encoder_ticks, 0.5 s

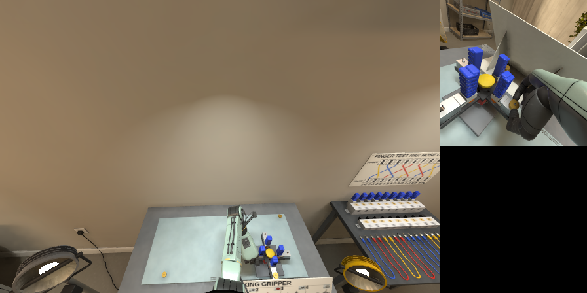R joints 5 15 68 -24 -113 154, 460 -139 108, 5 -16 -99, -94 -35 1, 9, tips 18 36 129, 24 74 131, 8 54 83, -14 50 75. Torso joints 835. Base. Camera 117 6 1071, 80 5 -60, 7 -100 0
2104,2223,2818,1770,761,3805,9,18,36,129,24,74,131,8,54,83,-14,50,75,835,0,0,2048

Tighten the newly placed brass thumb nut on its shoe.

2106,2224,2819,1771,760,3810,8,8,37,129,38,73,131,8,54,83,-13,50,75,835,0,0,2048
